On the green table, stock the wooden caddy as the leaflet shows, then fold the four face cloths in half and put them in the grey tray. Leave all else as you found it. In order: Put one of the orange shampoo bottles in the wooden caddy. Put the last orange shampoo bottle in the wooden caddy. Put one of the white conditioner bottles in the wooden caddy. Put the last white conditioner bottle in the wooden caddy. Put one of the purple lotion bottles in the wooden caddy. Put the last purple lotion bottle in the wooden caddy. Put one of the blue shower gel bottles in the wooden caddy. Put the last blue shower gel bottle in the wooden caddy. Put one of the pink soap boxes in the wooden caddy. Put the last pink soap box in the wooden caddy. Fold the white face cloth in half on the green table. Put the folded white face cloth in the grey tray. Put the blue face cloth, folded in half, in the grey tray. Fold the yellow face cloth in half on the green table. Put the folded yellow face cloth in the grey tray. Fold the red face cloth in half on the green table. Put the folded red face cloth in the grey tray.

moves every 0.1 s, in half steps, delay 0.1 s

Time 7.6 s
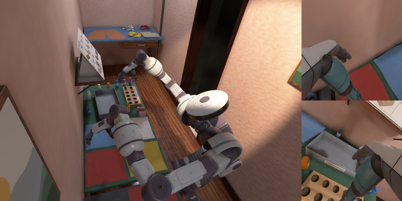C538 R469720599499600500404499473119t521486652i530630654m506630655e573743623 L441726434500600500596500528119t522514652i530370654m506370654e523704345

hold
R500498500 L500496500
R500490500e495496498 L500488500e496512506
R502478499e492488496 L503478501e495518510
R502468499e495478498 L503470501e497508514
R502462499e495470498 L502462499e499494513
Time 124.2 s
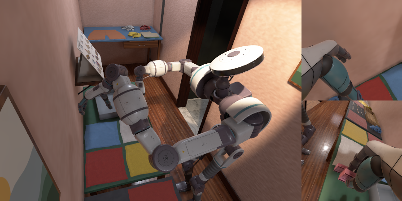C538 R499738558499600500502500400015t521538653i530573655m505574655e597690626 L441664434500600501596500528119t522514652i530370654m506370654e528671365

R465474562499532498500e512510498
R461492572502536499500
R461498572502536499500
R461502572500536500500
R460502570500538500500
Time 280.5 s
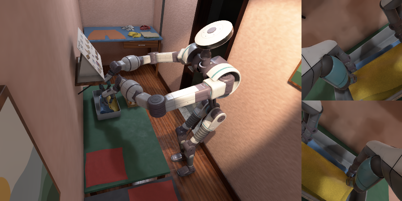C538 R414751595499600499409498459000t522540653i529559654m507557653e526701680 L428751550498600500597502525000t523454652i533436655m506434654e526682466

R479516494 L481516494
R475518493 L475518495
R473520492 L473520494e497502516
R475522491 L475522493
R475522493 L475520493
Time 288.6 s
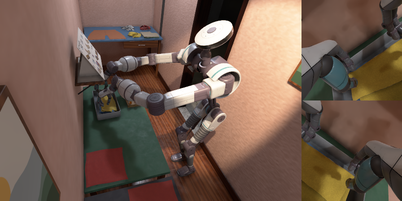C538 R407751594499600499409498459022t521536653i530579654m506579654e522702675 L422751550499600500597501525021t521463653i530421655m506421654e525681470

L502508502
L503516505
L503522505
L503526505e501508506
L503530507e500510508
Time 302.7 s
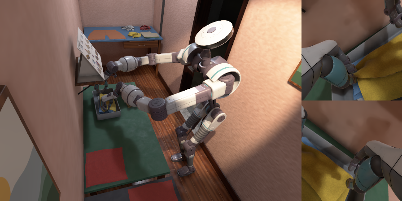C538 R407751594499600499409498459022t521536653i530579654m506579654e522702675 L426759546490599498596510525000t521456654i532436655m507436654e528686464

L502498502
hold
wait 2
L502500502
L504500503
L507500506
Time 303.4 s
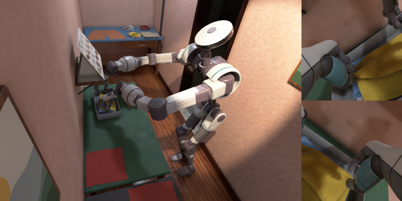C538 R407751594499600499409498459022t521536653i530579654m506579654e522702675 L426758546490599498596510525000t521456654i532436655m507436654e528686464

L509502506
L511502508e498494502
L511502508
L511500508
L511502508
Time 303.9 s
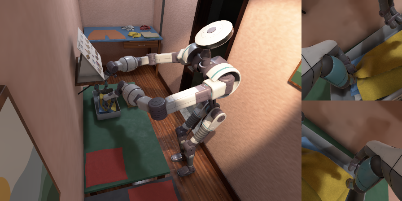C538 R407751594499600499409498459022t521536653i530579654m506579654e522702675 L429758548490599498596510525000t521456654i532436655m507436654e528685464

L511502508
L513502509
L513502509
L511500508
L509500508
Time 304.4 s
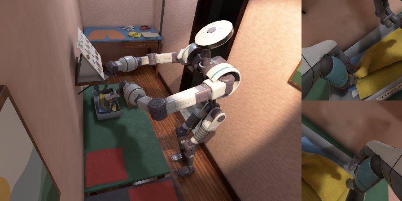C538 R407751594499600499409498459022t521536653i530579654m506579654e522702675 L432759550490599498596510525000t521456654i532436655m507436654e528686464

L509502508
L507502506
hold
L502500502
hold
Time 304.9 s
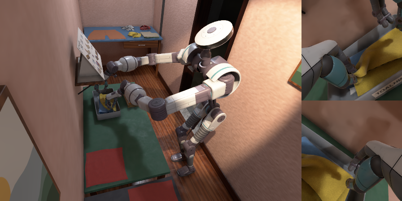C538 R407751594499600499409498459022t521536653i530579654m506579654e522702675 L434759552490599498596510525000t521456654i532436655m507436654e528687464

hold
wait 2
L498500498
L496500497
L491498496
L487496495
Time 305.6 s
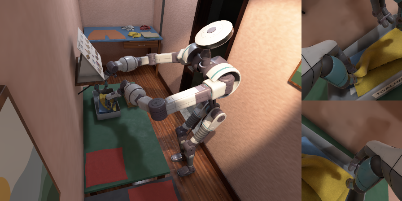C538 R407751594499600499409498459022t521536653i530579654m506579654e522702675 L433759552490599498596510525000t521456654i532436655m507436654e528687464

L481494492
L479492492e495488505
L477492491
L477490493
L477490491500500502500
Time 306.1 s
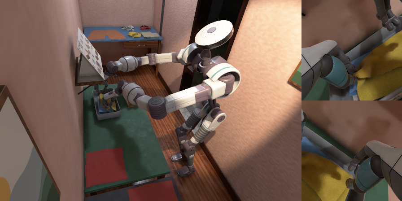C538 R407751594499600499409498459022t521536653i530579654m506579654e522702675 L428757550490599498596510525000t521456654i532436655m507436654e527685466

L477488493
L479486494500500502500
L480486496499500504500
L480482498
L482482498499500504500
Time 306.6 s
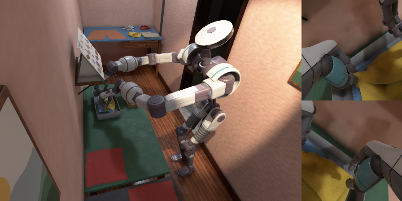C538 R407751594499600499409498459022t521536653i530579654m506579654e522702675 L422754548488599497596512525000t521456654i532436655m507436654e526683467

L484480501499500506500
L485482501e493484507
L484480501499500504500
L484480501497500504500
L488486500499500504500
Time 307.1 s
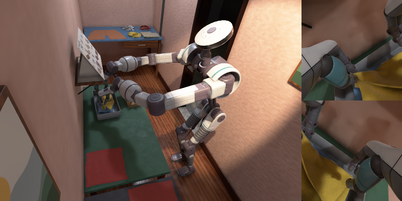C538 R407751594499600499409498459022t521536653i530579654m506579654e522702675 L417748548484599496596516525000t521456654i532436655m507436654e525680468

L490488500499500504500
L494492499
L496494499
hold
L498498500
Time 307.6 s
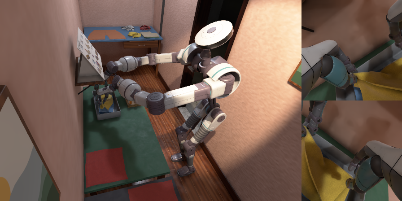C538 R407751594499600499409498459022t521536653i530579654m506579654e522702675 L415746548483598496595518525000t521456654i532436655m507436654e525679469

hold
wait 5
L504500501
L506500501
L510500500500500498500
L515500499501500496500
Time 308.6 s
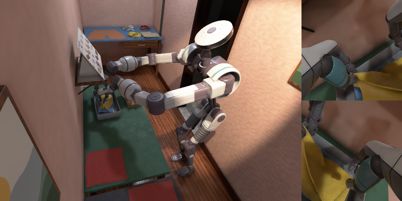C538 R407751594499600499409498459022t521536653i530579654m506579654e522702675 L416746548483598496595518524000t521456654i532436655m507436654e525679469

L521498498501500494500
L525498499501500494500
L529498500501500494500
L529500500501500494500e503494486
L528502502e503494486
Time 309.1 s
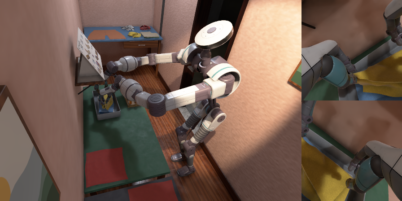C538 R407751594499600499409498459022t521536653i530579654m506579654e522702675 L423745548487599497596513525000t521456654i532436655m507436654e526679466

L526504501501500496500
L528508502
L528508502
L526510501500500498500
L524510501
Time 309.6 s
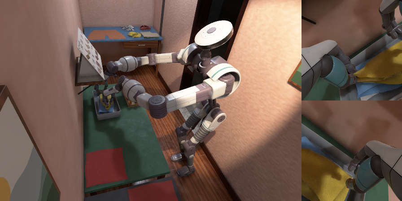C538 R407751594499600499409498459022t521536653i530579654m506579654e522702675 L431747549489599497596511525000t521456654i532436655m507436654e527680462

L522510501
L518508502
L510506500e500496498
L506504501
hold
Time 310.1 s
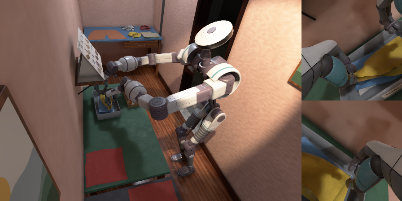C538 R407751594499600499409498459022t521536653i530579654m506579654e522702675 L435749549490599497596511525000t521456654i532436655m507436654e528681460

L502502500
hold
hold
R502498500t500498500i500502500m500503500 L500498498
R506494499t500494500i500506500m500506500 L503494495
R515490499t500491500i500509500m500509500 L505488487
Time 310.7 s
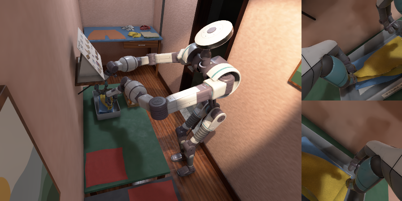C538 R407751594499600499409498459025t521535653i530581654m506581654e522702675 L435749549490599497596510525000t521456654i532436655m507436654e528681460

R521484496t500489500i500510500m500510500 L504484480
R529478496t500489500i500511500m500511500 L506480473
R536474495 L509474467
R540474494 L512472462e514480462
R543472490 L513472458e515478458
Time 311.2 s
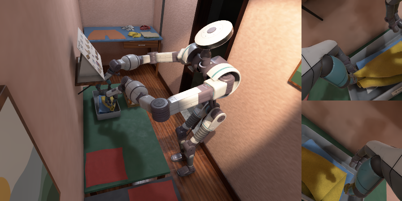C538 R414745594498600499409498459054t521521653i530596654m506596654e525700680 L437744542490599498596511525000t521456654i532436655m507436654e530678454

R544472485e509484518 L516476454500500498500e519482457
R543476478e505486513 L520482453e521488455
R539478471500502498500 L520486451500502498500e524488454
R538486465 L524498452501502496500e526494454
R533486460500502498500 L524500452501502496500e528494455
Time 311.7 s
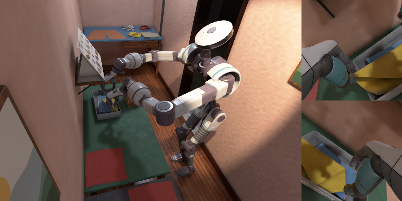C538 R426739588499600499408498460055t521520653i530596654m506596654e527697684 L442739529491600498597509524000t521456654i532436655m507436654e536674442

R531488457500504500500 L524500452501502496500m500509495e529494457
R534490456 L526504452501502494500e531498457
R534490456500502500500 L526504454e531498457
R533494458500502498500 L526506452501502496500e531496457
R533494458500502498500 L528506453501504496500
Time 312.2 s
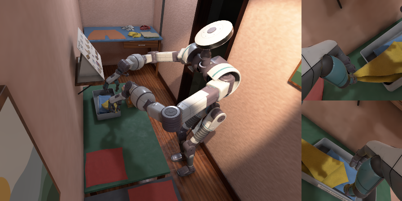C538 R435736576498600499407498463055t521520653i530596654m506596654e526699681 L449740517494600499597506523000t521456654i532436655m506436654e544673430

R533492458 L526502452501502496500
R535494458500502500500 L530504455501502496500
R537496459 L531506457501502496500
R537498459 L533508460501502496500e536494465
R537498459 L537508461e536492466
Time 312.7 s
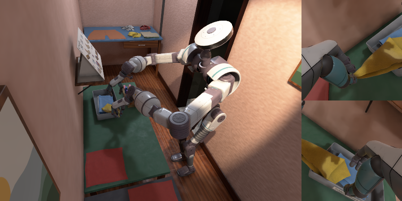C538 R444735565499600499407498464055t521520653i530596654m506596654e523702676 L458741504497600500598503521000t521456654i532436655m506436654e554673419

R539498461 L538508463e538494465
R540500463 L542510466501502496500
R539498461 L543508468
R539500461 L545508470
R539502461e487508475 L546510473t504466486
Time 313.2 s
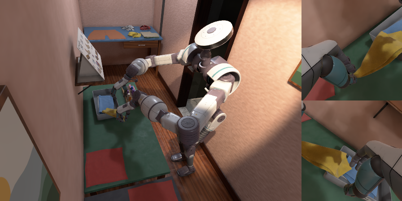C538 R455734554498600498407498464055t521520653i530596654m506596654e521706671 L469743495498600500598501519000t521456654i532437655m506436654e564672409

R541500461 L546512475
R538498463 L548510477
R539502461 L548510477
R539502461 L546510475e540496476
R539504461 L544510472e542494476
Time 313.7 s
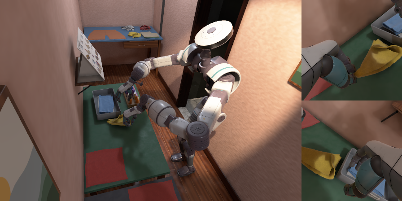C538 R467735543499600498407498464055t521520653i530596654m506596654e518710662 L483746488499600500598501519000t521456654i532437655m506436654e578673400

R537504461 L541508468e546496475
R537506461 L540508463e548498477
R537508461 L539510461e550496476
R537508459 L533506458
R537510461 L530506455
